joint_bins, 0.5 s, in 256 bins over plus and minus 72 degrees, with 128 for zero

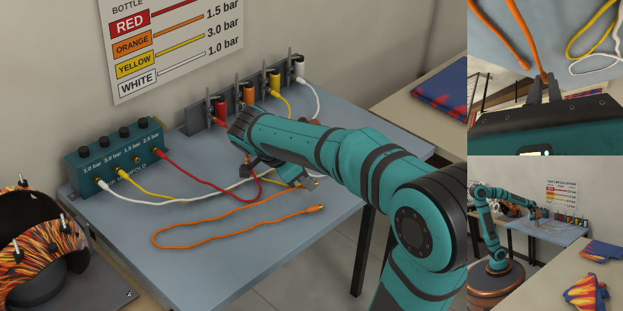R joints 13 -14 130 -38 76 114, 412 -217 54, -24 -56 -79, 92 -40 0, 13. Camera -301 602 992, 60 -50 -62, -65 -76 -1

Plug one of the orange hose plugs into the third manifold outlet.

127 127 127 128 128 126 0
